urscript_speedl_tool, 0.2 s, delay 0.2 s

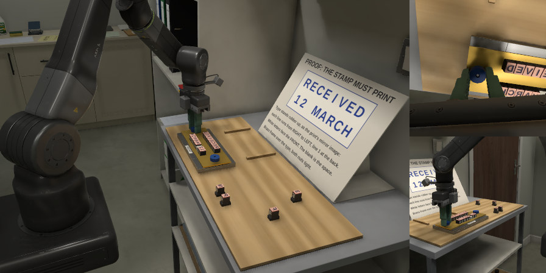R -32 508 1041, 0 100 0, 55 0 -84, 25. Base. Camera 554, 0 46 89, 100 0 0

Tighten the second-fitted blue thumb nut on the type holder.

speedl(in_tool([0.000, 0.000, 0.000, -0.01, 0.00, 2.11]), a=5)
rq_move(217)
set_base([0.000, 0.000, 0.00])
